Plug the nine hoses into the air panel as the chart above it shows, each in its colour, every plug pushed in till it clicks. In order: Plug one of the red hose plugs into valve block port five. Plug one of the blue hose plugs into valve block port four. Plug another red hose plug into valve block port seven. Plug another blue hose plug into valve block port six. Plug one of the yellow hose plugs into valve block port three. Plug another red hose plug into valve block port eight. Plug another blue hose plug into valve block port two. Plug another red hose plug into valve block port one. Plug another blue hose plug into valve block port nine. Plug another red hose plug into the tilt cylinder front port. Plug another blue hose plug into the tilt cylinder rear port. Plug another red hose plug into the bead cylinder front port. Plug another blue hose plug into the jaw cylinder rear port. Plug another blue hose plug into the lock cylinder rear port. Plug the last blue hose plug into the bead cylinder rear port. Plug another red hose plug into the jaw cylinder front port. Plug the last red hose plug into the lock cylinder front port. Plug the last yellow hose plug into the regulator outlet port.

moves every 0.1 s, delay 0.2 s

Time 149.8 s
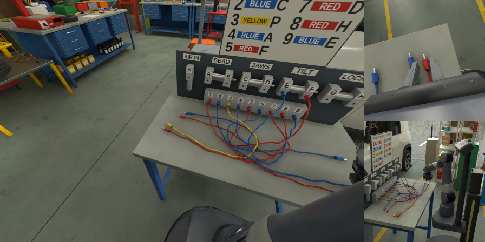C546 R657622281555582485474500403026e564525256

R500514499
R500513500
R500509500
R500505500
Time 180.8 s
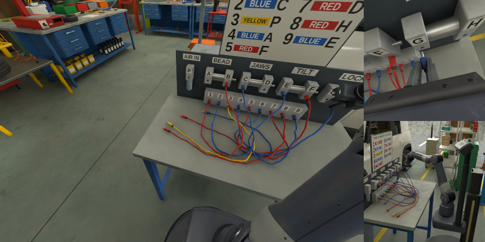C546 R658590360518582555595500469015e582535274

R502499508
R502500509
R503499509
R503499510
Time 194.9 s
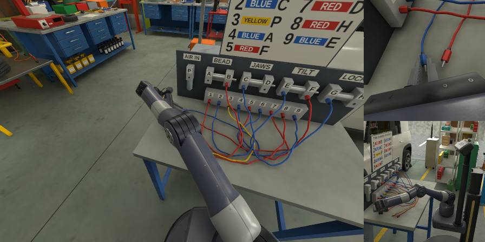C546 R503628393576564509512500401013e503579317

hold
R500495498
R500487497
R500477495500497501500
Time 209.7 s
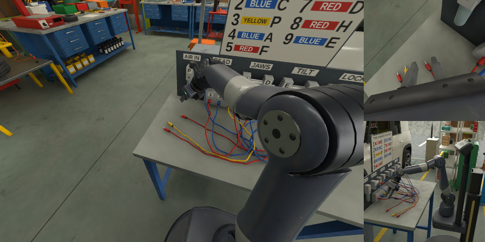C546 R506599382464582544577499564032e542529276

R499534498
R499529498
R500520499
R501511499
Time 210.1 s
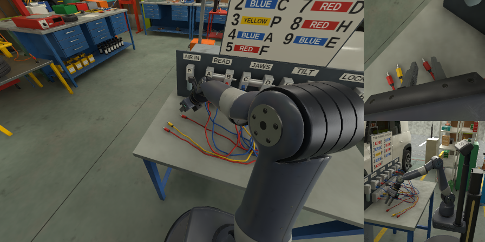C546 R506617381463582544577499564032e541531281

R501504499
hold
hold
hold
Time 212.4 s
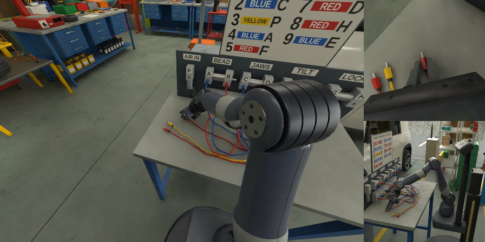C546 R506628381464582544577499564015e540533286

hold
hold
hold
R501491499
R502481498
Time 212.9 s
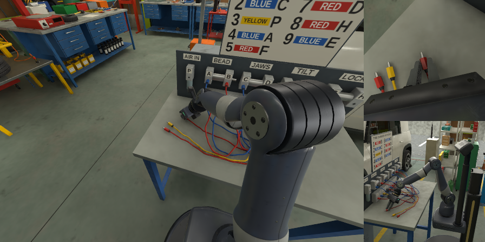C546 R506627380464582544577499564015e540533285

R504468495500503500500
R507459491500507500500
R511454485500511500500
R515455480500515500500
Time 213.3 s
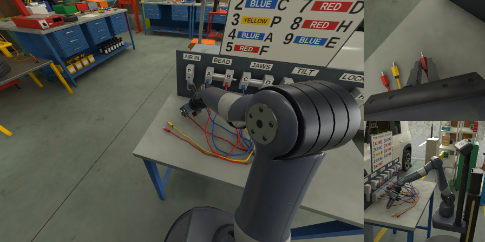C546 R506619380465582545578500562015e541531280

R520456476500517500500
R524459476500518500500
R531465476500519500500
R538470476499519500500
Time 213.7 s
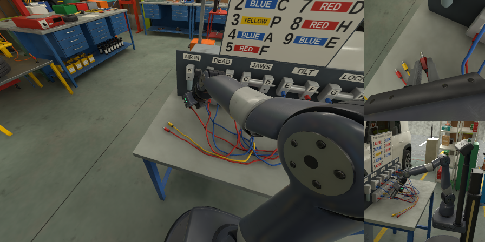C546 R512600372474582552589500545015e544525263

R544477477499518500500
R548484478500517499500
R551490480500516499500
R553494481499515500500
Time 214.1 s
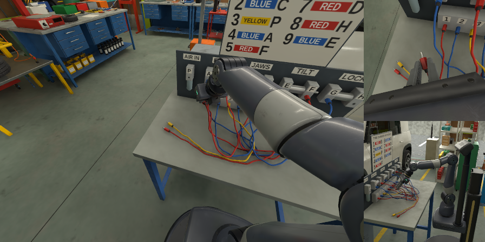C546 R528587362489582557598500519015e548524247

R555497483499514500500
R554498485500513499500
R555498489500513499500
R555497494499513499500
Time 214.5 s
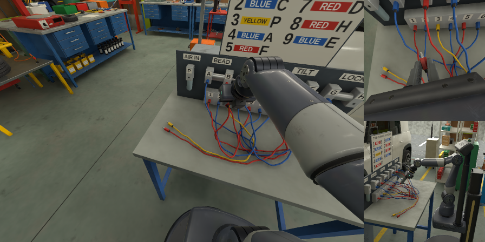C546 R547583354500582558600501499015e548524236

R555497503499513500500
R552496514500512500500
R545495527500510499500
R537497537500507499500
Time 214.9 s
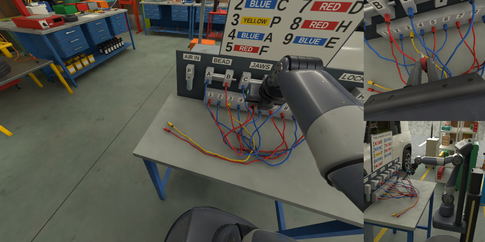C546 R573582351513582556597500477015e546524237

R529503540500505500500
R523508536500504500500
R517513532
R512517527
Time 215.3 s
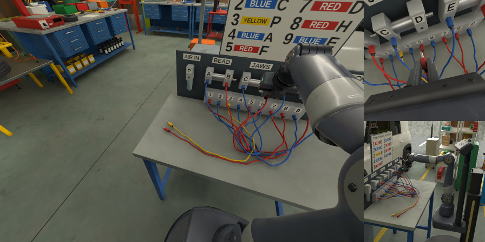C546 R590581365519582553594500466015e551524255

R508515520
R505511513
R502505505
hold
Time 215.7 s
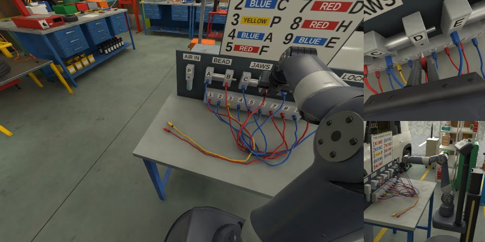C546 R595587376520582553593500464015e555526268

hold
hold
hold
hold
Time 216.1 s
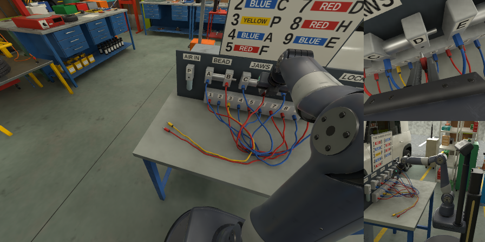C546 R596589379521582553593500464015e556527269

R500500500
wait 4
R504499501497500501500
R508499502494500502500
R507500503
R504500504499500500500
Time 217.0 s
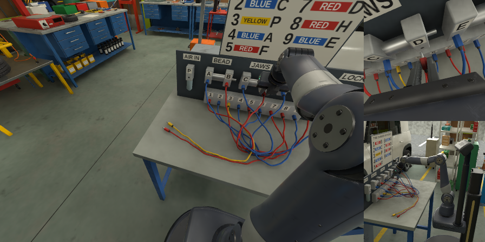C546 R597589379520584551593500464015e557527270

R503500506
R503499507
R503499508
R504499510
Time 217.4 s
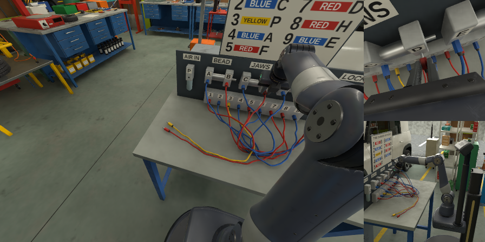C546 R599589382519585548593499464015e558529274

R504499510
R504499511
hold
hold
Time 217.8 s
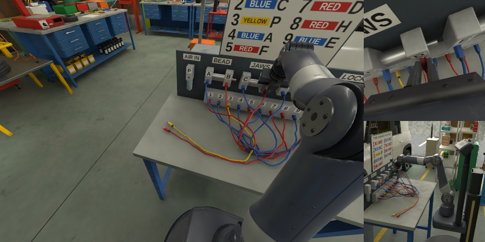C546 R600589385519586547593499464015e560530278

R501499503
R500499499
R500500498
hold
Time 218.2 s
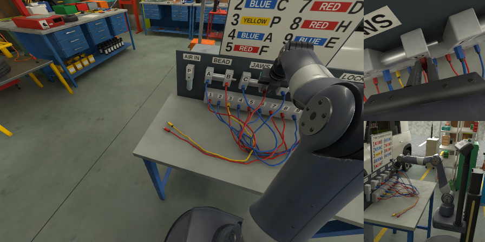C546 R600589385519586547593499464015e560530279

hold
R500499499500500500514
R500499499500500500511
hold
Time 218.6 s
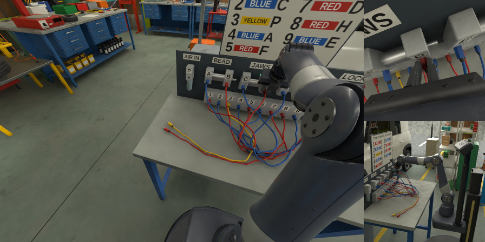C546 R600589384519585549593500464015e559530277

hold
R499496497
R498491492
R494482484
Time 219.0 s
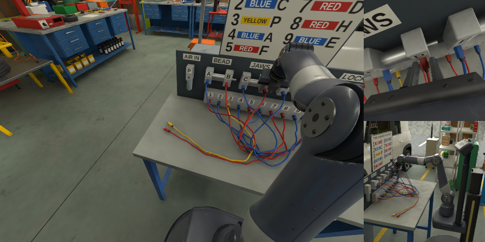C546 R599589384519585549593499464026e559530277

R487472476500498500500
R475473474500494500500
R462484478500488500500
R453496484500484500500
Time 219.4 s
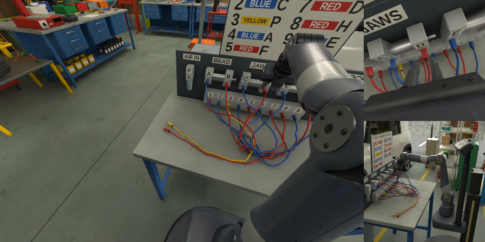C546 R596582378519585549594499465026e557527270

R450504489500482500500
R449507492501482500500
R449508493501482501500
R449508492501481501500
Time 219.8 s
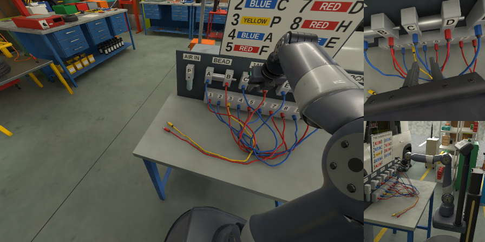C546 R575579370507585553599499490026e551524259

R450509492501481501500
R449509492500482501500
R449508493500482501500
R450508493501481501500
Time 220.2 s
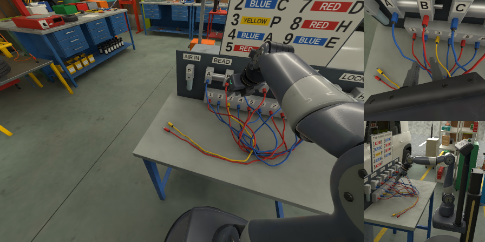C546 R555583368493584554599499514026e549524253

R449509492501481501500
R449509492501482501500
R449509492501481501500
R449508493500481501500
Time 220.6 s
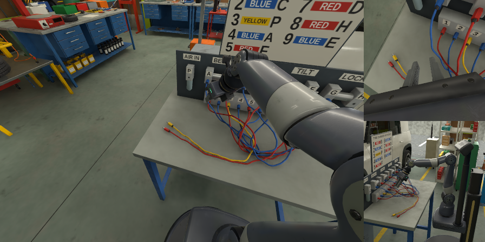C546 R530587364477583550590499543026e548524251

R450508493500482501500
R451511493501482501500
R454516493501484501500
R459522494500487501500
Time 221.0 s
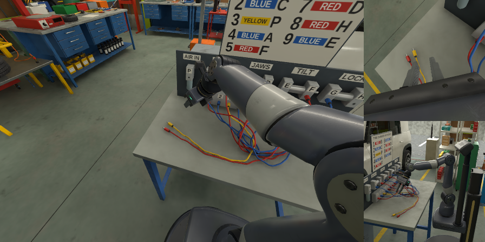C546 R508591361463583542575499566026e546524255

R466528495500489501500
R475532496500493501500
R483534497500496501500
R488535498500498501500
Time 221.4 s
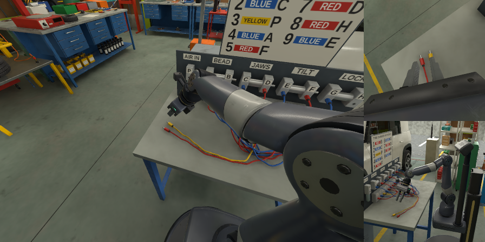C546 R491602358456582535561499579026e543525262

R491534498
R493528498
R496520499
R498512499
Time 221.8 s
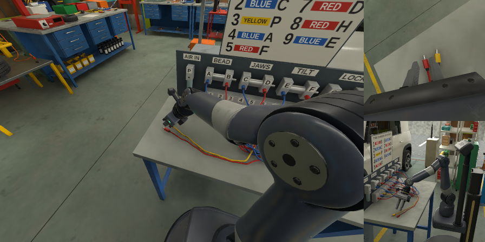C546 R485617357454582534559500581026e539527268

hold
hold
R501499500
hold
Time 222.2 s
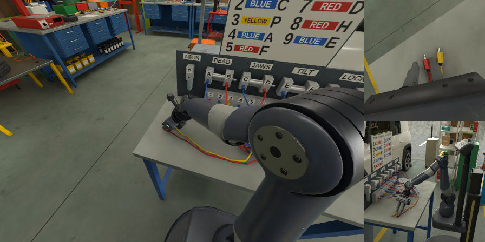C546 R484621357454582534559500581026e538528271

R501502500
R501506499
R501510499500499500500
R501512499
R501512500
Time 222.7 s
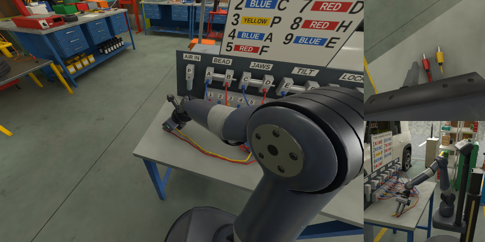C546 R484623357454582534559500581026e538528272

R501510500
R501507499
hold
hold
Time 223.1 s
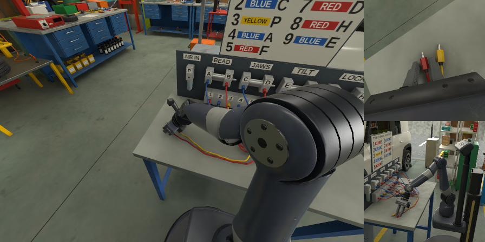C546 R485628357454582533559500581026e537529275

R501499500500500501473
hold
hold
hold
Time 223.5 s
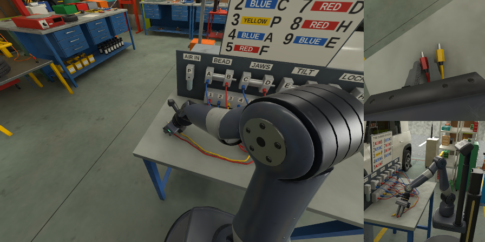C546 R485629357454582533559500581017e536529275

hold
hold
R501491499
R502480499
R509467499500503499500
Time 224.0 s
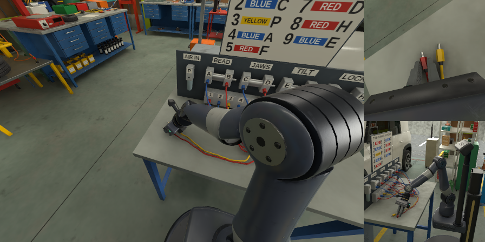C546 R485629357453582533559500581015e536529275

R518460499500507499500
R530458498500512500500
R539459498500516500500
R543462498500518500500
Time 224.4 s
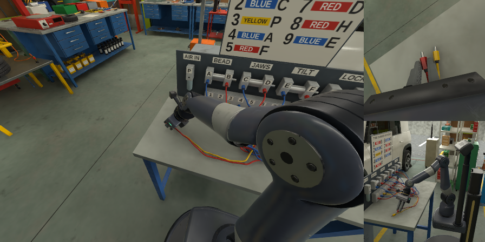C546 R488616357456582536562500578015e540526267

R544463498500519500500
R547466496500518499500
R549470494500517499500
R551474492500516500500
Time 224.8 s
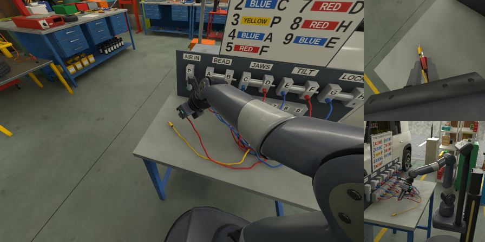C546 R506599356466582546580500559015e546524252

R552479490500514500500
R554484488500513499500
R555489487500512499500
R556493485500511499500
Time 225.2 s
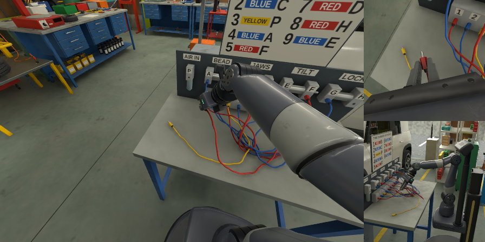C546 R527588353477582553592500539015e549524240

R556496484499509499500
R555498483499508500500
R555500483500508500500
R556500483500508499500
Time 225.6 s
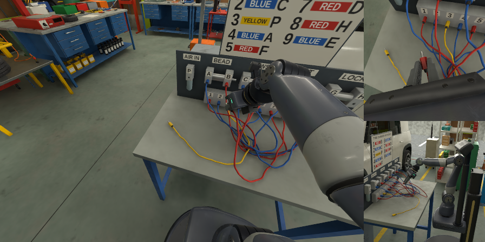C546 R548584348486582556597500525015e546525232

R555500483500508499500
R555500483500508499500
R555500483500508500500
R556500483499508500500
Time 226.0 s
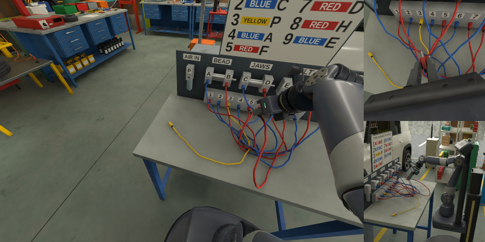C546 R572583340492582557599500513015e540525232

R556500484499508499500
R556500484500508499500
R555501483500508500500
R555500483500508500500
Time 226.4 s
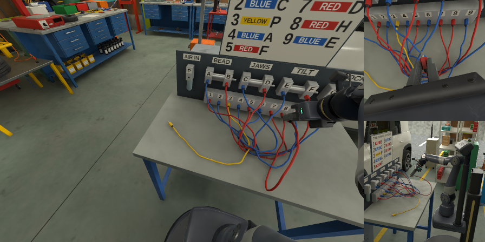C546 R599583332500582558600500500015e540524238

R555500484500508499500
R556500487500508499500
R557499490500508500500
R558499496500507500500
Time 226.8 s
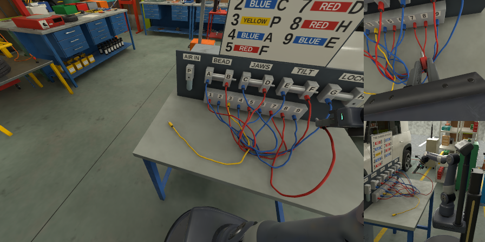C546 R622583324507582557599500488015e548524246

R557498504499507499500
R554497514499506499500
R550496522500505499500
R545497530500504500500
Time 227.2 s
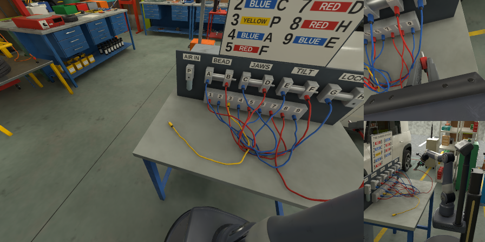C546 R647582323513582555597500477015e564525254

R541498535500503500500
R535503536500503499500
R528508535
R520513532
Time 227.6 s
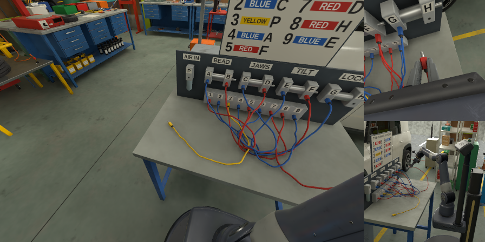C546 R667581335516583554596500471015e583533265

R515517528501501500500
R509515520
R505512513
R501505506
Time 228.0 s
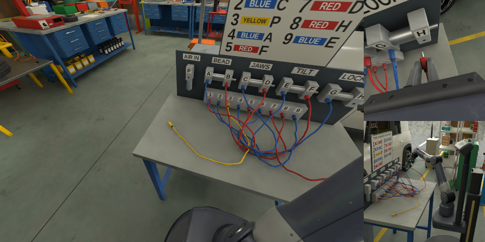C546 R677586349517583554595500469015e594542274

hold
R499499499
hold
hold
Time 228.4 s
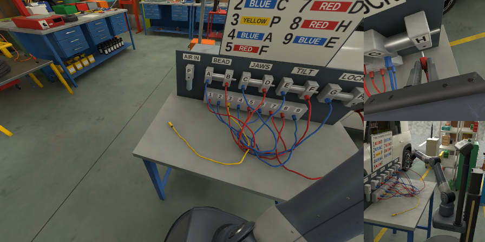C546 R679589352518582554595500469015e596544276

R505500500
R509501501501500499500
R508501503
R503498505
R501499507
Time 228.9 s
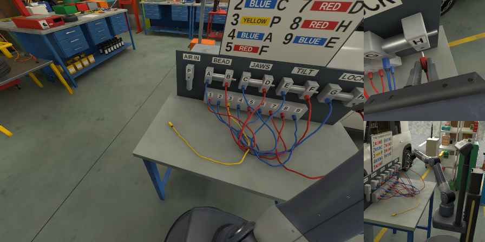C546 R681590353518582554595500469015e598545277

R502500508
R503499508
R503500510
R503500510
